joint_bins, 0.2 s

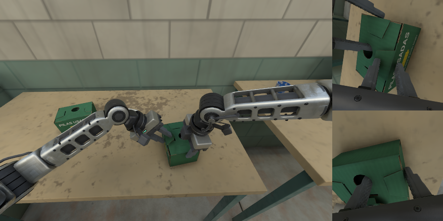R joints 93 29 -110 109 -98 59 156, 411 -41 75, 11 20 -97, -95 -26 -16, 61. L joints 35 35 -45 111 65 -69 70, 433 41 88, 21 -63 -74, -23 71 -67, 29. Torso joints 407. Base. Camera 124 8 488, 76 7 -65, 9 -100 0

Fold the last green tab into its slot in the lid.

128 128 128 128 128 128 128 119 126 127 127 126 126 130 127 67 128 128 128 128
